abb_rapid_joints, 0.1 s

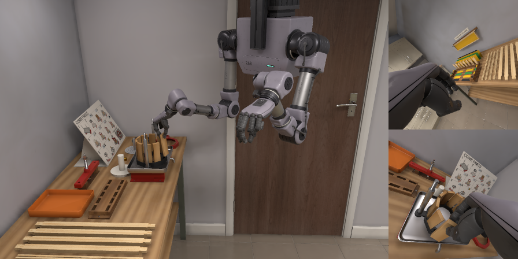R joints -2 -2 111 -33 -94 60, 396 -351 205, -3 5 -100, 39 -92 -6, 5, tips 16 33 124, 21 53 126, 5 54 125, -12 43 56, -28 40 51. L joints 15 2 132 -1 -92 -1, 508 288 410, 29 6 -95, -96 1 -29, 22, tips 15 -28 124, 22 -66 126, 5 -65 125, -11 -40 66, -27 -37 60. Torso joints 785. Base. Camera 1259 910 815, -61 -71 -36, -75 66 -3
T_ROB_R: MoveAbsJ [-2.1,-1.6,111.3,-32.6,-93.9,59.6], vmax, fine, tool0;
T_ROB_R: g_MoveTo 4.9;
T_ROB_R: Set_thumb [15.6,33.5,123.9];
T_ROB_R: Set_index [20.9,53.1,125.9];
T_ROB_R: Set_middle [5.0,53.7,125.0];
T_ROB_R: Set_ring [-11.8,42.8,55.5];
T_ROB_R: Set_little [-27.7,39.9,51.0];
T_ROB_L: MoveAbsJ [14.9,2.2,131.7,-1.0,-92.5,-1.1], vmax, fine, tool0;
T_ROB_L: g_MoveTo 22.3;
T_ROB_L: Set_thumb [15.1,-28.1,124.3];
T_ROB_L: Set_index [22.1,-65.5,125.6];
T_ROB_L: Set_middle [5.0,-65.2,125.2];
T_ROB_L: Set_ring [-11.3,-40.1,66.0];
T_ROB_L: Set_little [-27.0,-37.4,59.6];
Set_torso [784.8];
Set_base [0.0,0.0,0.0];

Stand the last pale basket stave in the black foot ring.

T_ROB_R: MoveAbsJ [-5.8,1.0,112.3,-31.2,-88.5,59.4], vmax, fine, tool0;
T_ROB_R: g_MoveTo 0.0;
T_ROB_R: Set_thumb [20.7,63.2,110.2];
T_ROB_R: Set_index [18.9,33.9,116.8];
T_ROB_R: Set_middle [5.0,41.8,118.8];
T_ROB_R: Set_ring [-11.7,43.0,55.3];
T_ROB_R: Set_little [-27.5,40.2,51.1];
T_ROB_L: MoveAbsJ [14.9,2.1,131.7,-1.1,-92.4,-1.1], vmax, fine, tool0;
T_ROB_L: g_MoveTo 22.2;
T_ROB_L: Set_thumb [15.0,-28.0,124.0];
T_ROB_L: Set_index [22.4,-66.1,125.7];
T_ROB_L: Set_middle [5.0,-64.8,125.1];
T_ROB_L: Set_ring [-11.4,-40.4,65.7];
T_ROB_L: Set_little [-27.0,-37.4,59.7];
